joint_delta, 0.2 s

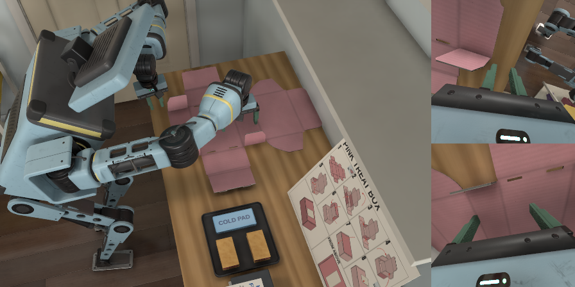R joints 136 6 -101 60 -78 87 -43, 628 -31 55, 3 -2 -100, -99 -11 -3, 108. L joints 135 34 -88 139 -83 91 -155, 341 112 53, 8 1 -100, -98 -18 -8, 28. Torso joints 275. Base. Camera 447 -999 1271, 6 59 -80, 99 -13 -3

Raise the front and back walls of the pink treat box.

R498500500498497495504500 L498499499502496499497500 B500500500
